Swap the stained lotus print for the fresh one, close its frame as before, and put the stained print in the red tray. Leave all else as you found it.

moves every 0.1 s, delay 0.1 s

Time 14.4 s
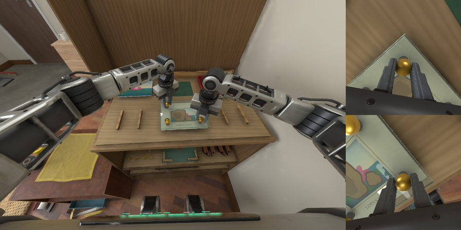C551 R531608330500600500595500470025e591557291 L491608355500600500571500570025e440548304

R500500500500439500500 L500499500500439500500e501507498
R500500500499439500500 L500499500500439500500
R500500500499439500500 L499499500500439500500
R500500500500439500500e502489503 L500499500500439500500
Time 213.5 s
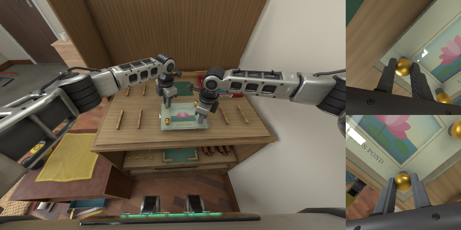C551 R531608330500600499558500582025e593540296 L491608355500600500545500411025e440545305

R499500501501561500500e501503499 L501500500499561500500
R499500501501561500500 L501500500499561499500
R499500501500561500500 L501500500499561499500e500495501
R500500501500561500500 L501500500500561500500
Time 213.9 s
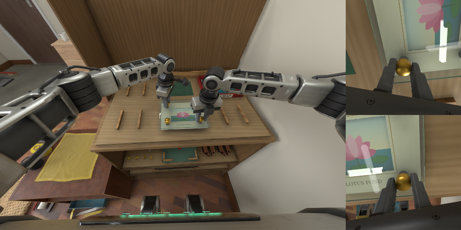C551 R531607330500600500600500506025e593542296 L491608356500600500459500409025e440544305

R500500501500561500500 L501500500500561500500
R500500501500561499500e498504500 L501500500500561500500
R500500501500561499500 L501500500500561500500
R500500501500561500500 L501500499500561500500
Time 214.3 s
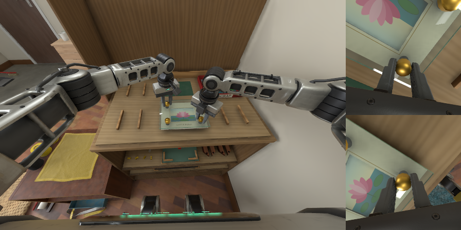C551 R531608330500600500567500426025e593545295 L491608356500600500403500475025e440543305

R500500501500557500500e500504499 L501500499500557500500e500496501
R500500501500536500500 L501500499500537500500
hold
R500500501500502500500
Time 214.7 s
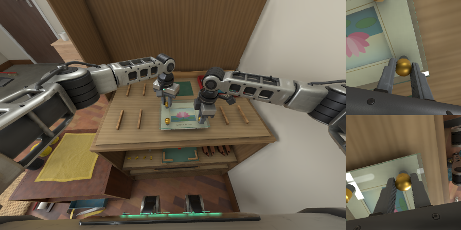C551 R531608330500600500498500400025e593546294 L491608356500600500412500548025e440542305

hold
R500500500500498500511 L501500500500498500511
R500500500500490500500 L501500500500491500500
R500500500500479500500 L499500500500479500500
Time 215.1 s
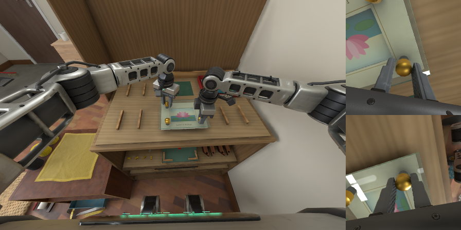C551 R531608331500600500497500400036e593546294 L491608355500600500413500550036e440542305

R500500500500462500500 L499500500500462500500
R500500500500448500500 L499500500500447500500
R501500500500441500500e500493502 L500500500500441500500
R500500500500439500500 L500500500500439500500e500500500
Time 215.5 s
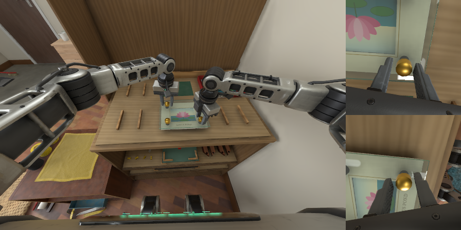C551 R531608331500600500547500412036e593545295 L491608355500600500400500500036e440543305

R500500500500439500500 L500500500500439500500
R500500500500439500500 L500500500500439500500
R500500500500439500500 L500500500499439500500
R500500500500439500500e499493502 L500500500500439500500e501500501
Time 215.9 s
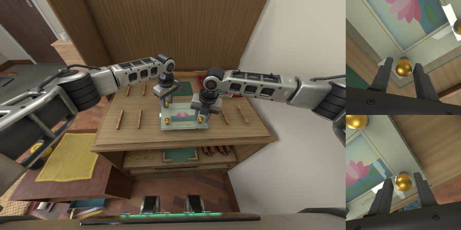C551 R531608331500600500598500481036e593543295 L491608355500600500437500422036e440544305

R500500500499439500500 L500500500500439500500
R500500500500439500500 L499500500500439500500
R500500500500439500500 L499500500500439500500
R500500500500439500500e499493502 L500500500500440500500
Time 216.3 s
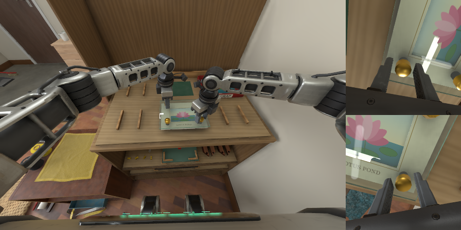C551 R531608331500600500576500565036e593541296 L491608356500600500522500402036e440545305

R500500500500439500500 L500500500500440500500
R500500500500439500500 L500500500499439500500e502501500
R500500500500440500500 L500500500499439500500
R500500500500440500500 L500500500500439500500
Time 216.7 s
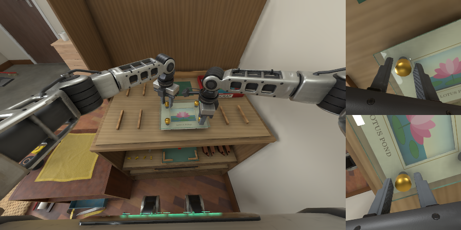C551 R531608330500600500496500600036e593539296 L491608355500600500590500456036e440546304

R500500500500439500500e500495501 L500500499500439500500
R500500500500439500500 L500500500500439500500e500502500
R500500500500439500500 L500500500500439500500
R500500500500439500500 L501500500500439500500
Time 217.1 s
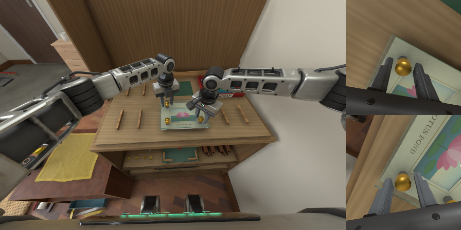C551 R531607331500600500420500560036e593536297 L491607355500600500591500542036e440547304

R500500500500439500500 L500500500500439500500
R500500500500439500500e499494501 L500500500500439500500e501502500
R500500500500439500500 L500500500500439500500
R500499500500443500500 L500500500500444500500
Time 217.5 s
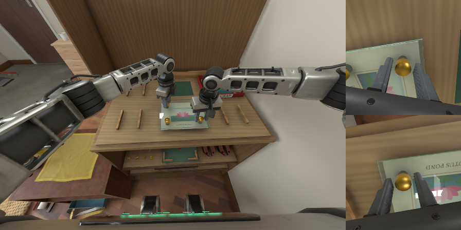C551 R531608331500600500403500475036e592535297 L491608355500600500523500597036e441549304

R500500500499464500500 L500501499500464500500
R500500500 L500500500
R500500500500498500500 L500500500500498500500
hold
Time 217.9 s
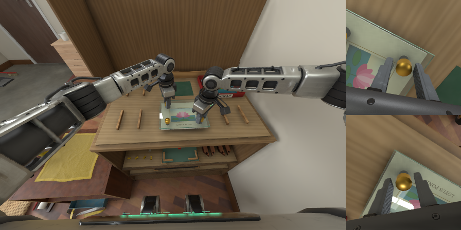C551 R531608331500600500430500428036e592535297 L491608355500600500469500595036e441551303

R500500500500502500482 L501500500500502500482
R500500500500510500500 L501500500500510500500
R500500500500520500500 L500500500500521500500
R500500500500537500500e500500500 L500500500500538500500
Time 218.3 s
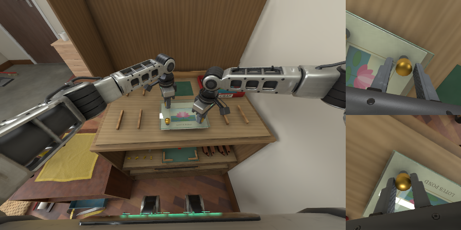C551 R531607331500600500426500432025e592535297 L491608355500600500475500597036e441551303

R500500500500553500500 L500500500500552500500
R500500500500560500500 L500500500500559500500e499493502
R500500500500561500504 L500500500500560500500
R499500500500561500500 L500500501500561500500
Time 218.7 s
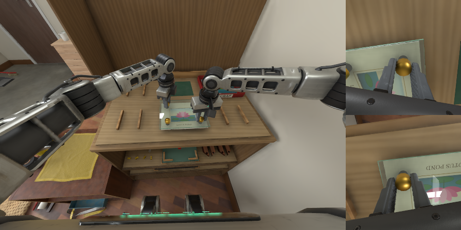C551 R531608331500600500400500495025e592536297 L491608355500600500542500591025e441549304

R499500500500561500500e500501500 L500500501500561500504
R499500500500561500500 L500500501500561500500
R499500500500560500500 L500500501500561500500e500494502
R499500500500560500500 L501500501500561500500
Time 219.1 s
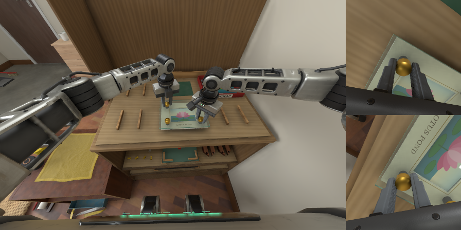C551 R531608331500600500434500575025e593537297 L491608355500600500597500524025e440548304

R499500500500561500500 L501500501500561500500
R499500500500561500500e499503500 L501500501500561500500
R499500500500561500500 L501500501500561500500
R499500500500561500500 L501500500500561499500
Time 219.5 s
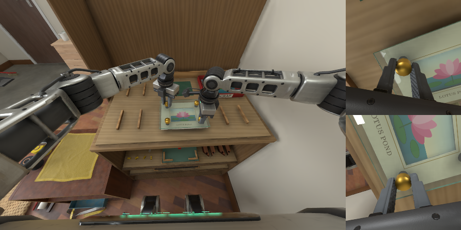C551 R531608331500600500516500599025e593539296 L491608355500600500579500439025e440546305

R499500501500561500500 L502500500500561499500e499495501
R499500501500561500500 L502500500500561499500
R499500501500561500500e499503500 L502500500500561500500
R499500501500561500500 L502500500500561500500
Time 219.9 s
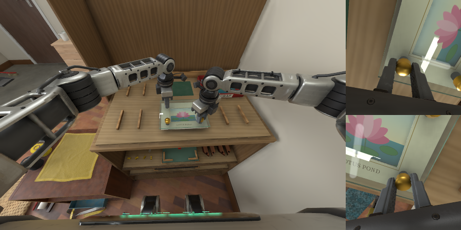C551 R531607330500600500587500549025e593541296 L491608356500600500502500400025e440544305

R499500501500561500500 L502500500500561499500
R500500501500561500500e500504499 L502500499500561499500
R500500501500561500500 L502500499500561500500
R500500501500561499500 L501500499500562500500e500496501
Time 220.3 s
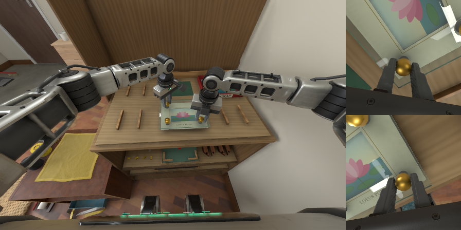C551 R531608330500600500593500462025e593543295 L491608356500600500423500436025e440544305

R500500501500561499500 L501500499499562500500
R500500501500561500500 L501500499499561500500
R500500501500557500500e500504499 L501499499500557500500
R500500501500536500500 L501499499500536500500
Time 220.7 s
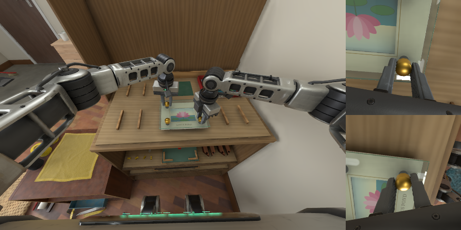C551 R531608330500600500529500404025e593546294 L491608356500600500402500520025e440543305

R500500500500514500500 L501499499500514500500
hold
hold
R500500500500490500511 L500499499500490500511
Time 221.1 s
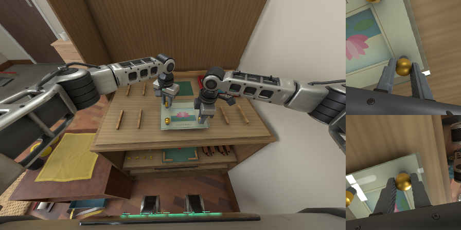C551 R531608330500600500496500400025e593546294 L491608356500600500414500551025e440542305

R500500500500478500500 L500499499500478500500e500498501
R500500500500462500500 L500500499500461500500
R500500500500448500500 L500500500500447500500
R500500500500441500500e500493502 L500500500500440500500
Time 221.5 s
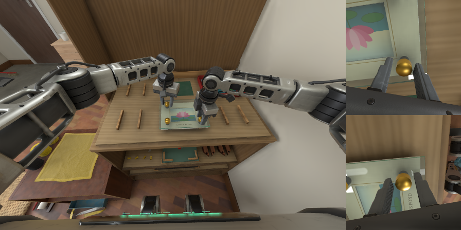C551 R531607331500600500527500404036e593545295 L491608355500600500402500522036e440542305

R500500500500439500500 L500500501500439500500
R500500500500439500500 L500500500500439500500e501500500
R500500500500439500500 L500501500499439500500
R500500500500439500500 L500500500500439500500
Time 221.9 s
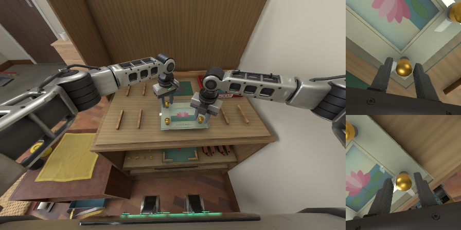C551 R531608330500600500592500460036e593543295 L491608355500600500422500438036e440544305

R500501500500439500500e499495502 L500501500500439500500
R500500500500439500500 L499500500500439500500e498500500
R500499500500439500500 L499500500500439500500
R500500500500439500500 L500499500500439500500
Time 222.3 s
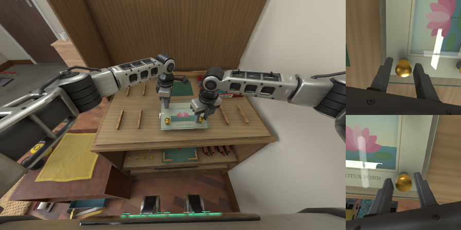C551 R531608331500600500589500546036e593541296 L491608355500600500500500400036e440544305

R500500500500439500500e500494501 L500500500500440500500
R500500500499439500500 L500500500500440500500
R500500500500439500500 L500500500499439500500
R500501500500439500500 L500500500499439500500e502502500
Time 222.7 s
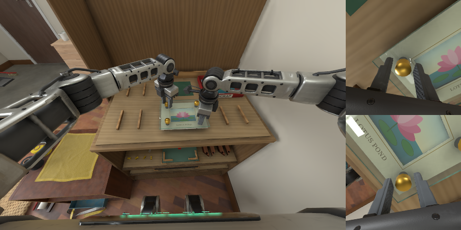C551 R531608331500600500519500598036e593539296 L491608356500600500577500437036e440546305

R501500500500439500500 L500500500500439500500
R500499500500439500500e499492502 L500500500500439500500
R500499500500440500500 L500500500500439500500
R500500500500440500500 L500500500500439500500e501503500
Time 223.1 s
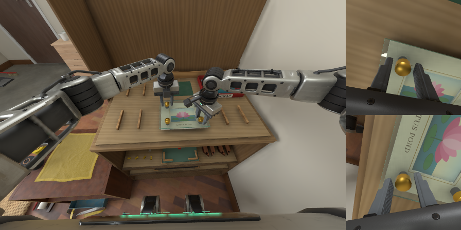C551 R531608331500600500435500576036e593537297 L491608355500600500598500521036e440547304

R500501500500439500500 L501500499500439500500
R500500500500439500500 L500500500500439500500
R500500500500439500500 L500500500500439500500e500503499
R500500500500439500500 L500500500500439500500
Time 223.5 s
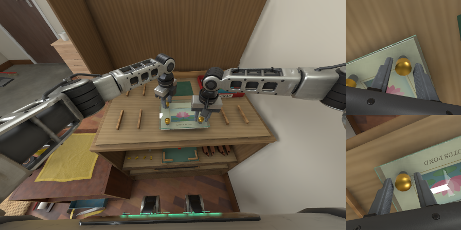C551 R531608331500600500400500497036e592536297 L491608355500600500544500590036e441549304

R500500500500443500500e499496501 L500500500500444501500
R500500500500464500500 L500501500500464500500
R500500500500486500500 L500500500
L500500500500498500500
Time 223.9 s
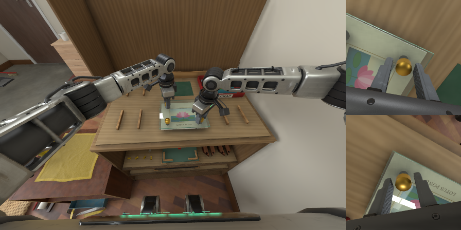C551 R531608331500600500429500430036e592535297 L491608355500600500471500596036e441550303

hold
hold
R500500500500510500464 L500500500500510500464
R500500500500522500500 L500500500500522500500
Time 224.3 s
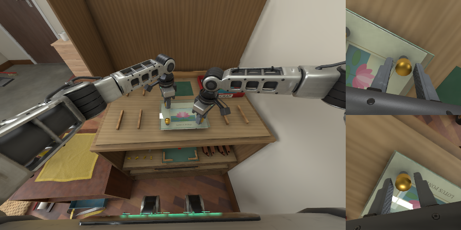C551 R531608330500600500431500428036e592535297 L491608355500600500469500595036e441550303

R500500500500539500500 L500500500500538500500
R500500500500552500500e500501500 L500500500500552500500
R500500500500559500500 L500500500500559500500
R500500500500561500500 L500500500500561500500e498493502
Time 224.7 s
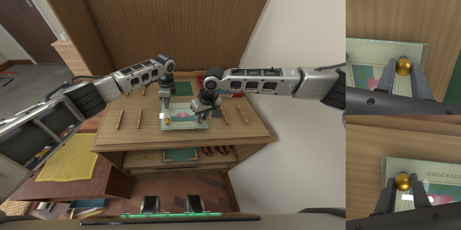C551 R531608330500600500404500472025e592536297 L491608355500600500521500598025e441550304

R500500500500561500500 L500500500500561500500
R500500500500561500500e501502499 L500500500500561500500
R499500500500561500500 L500500500500561500500
R499499500500561500500 L501500501500561500500
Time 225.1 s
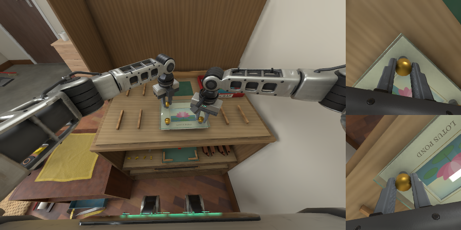C551 R531608330500600500418500558025e593537297 L491608355500600500589500545025e440547304

R499499500500561500500 L501500501500561500500
R500499500500561500500e500502500 L501500500500561500500e500494502
R500499501500561500500 L501500500500561500500
R500499501500561500500 L501500500500561500500
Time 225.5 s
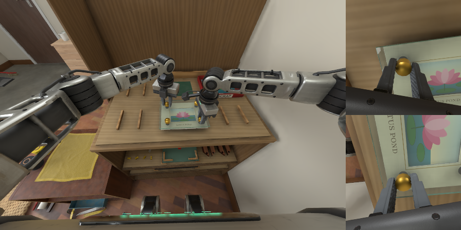C551 R531608330500600500494500600025e593539296 L491608355500600500591500458025e440546305

R500499501500561500500 L501499500500561500500
R500499501500561500500e499502500 L501499500500561500500
R500499501500561500500 L501499500500561500500
R500499501500560500500 L501499500500560500500
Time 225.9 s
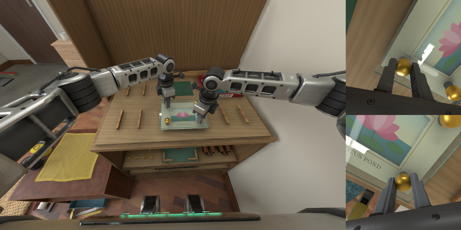C551 R531608330500600500574500567025e593540296 L491608355500600500524500403025e440545305

R500499501500552500500 L501499500500552500500e500495501
R500500500500542500500 L501499500500542500500
R500500500500529500500 L500499500500529500500
R500500499500518500500e501497500 L500500500500517500500
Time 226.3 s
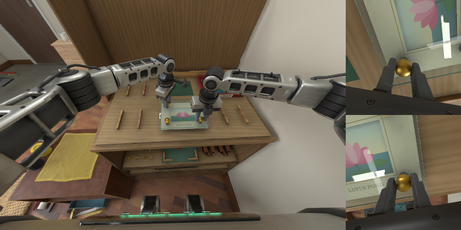C551 R531608331500600500600500500025e593542295 L491608355500600500452500412026e440543305

R500500500500511500500 L500500500500509500500
R500500500499507500500 L500500500500506500500
R500500500499505500500 L500500501500504500500
R500500500500504500500 L500500501500503500500
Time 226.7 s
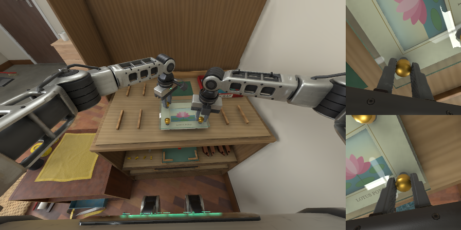C551 R531608331500600500598500482025e593542296 L491608355500600500437500422025e440543305

hold
hold
R500500500500502500515 L500500500500501500515
hold
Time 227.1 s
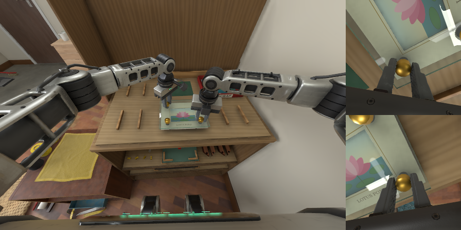C551 R531608331500600500598500480025e593542296 L491608355500600500436500423025e440543305

hold
hold
R500498500 L500498500
R500487500 L500487500
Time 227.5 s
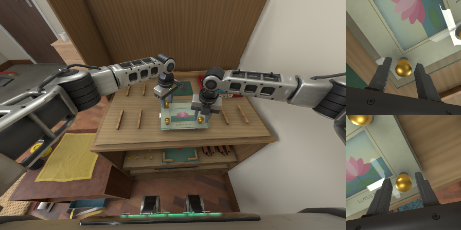C551 R531608331500600500598500478040e593542296 L491608355500600500435500424040e440543305

R501474500 L498474500
R506460500 L492460500
R512453501 L487452500
R513458501 L486458499e484477501
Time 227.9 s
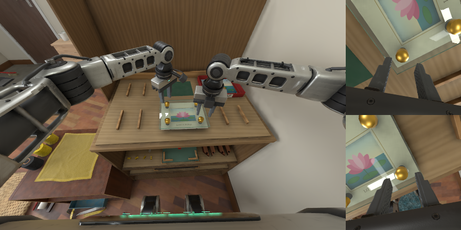C551 R533595331500600500598500478040e595538295 L489595355500600500435500424040e437539306

R510470500 L489470499
R506485500 L494485499
hold
R500500500
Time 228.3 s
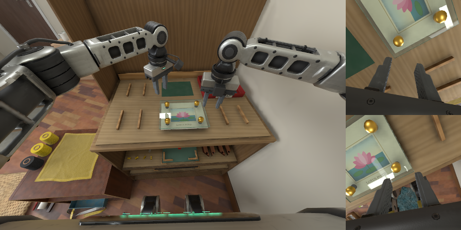C551 R536584331500600500598500478040e598532294 L485584355500600500435500424040e432532306

hold
hold
hold
hold
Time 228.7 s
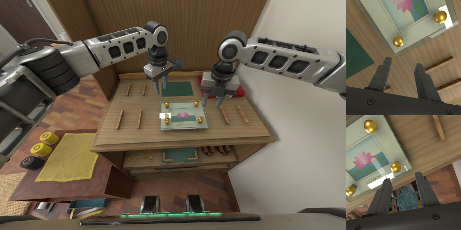C551 R536584331500600500598500478040e598532294 L485584355500600500435500424040e432532306

hold
hold
hold
hold
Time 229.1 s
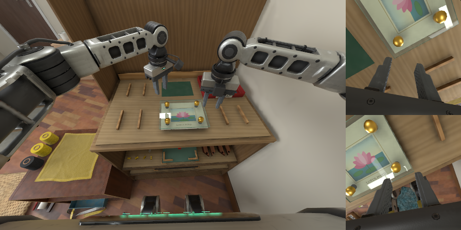C551 R536584331500600500598500478040e598532294 L485584355500600500435500424040e432532306

done
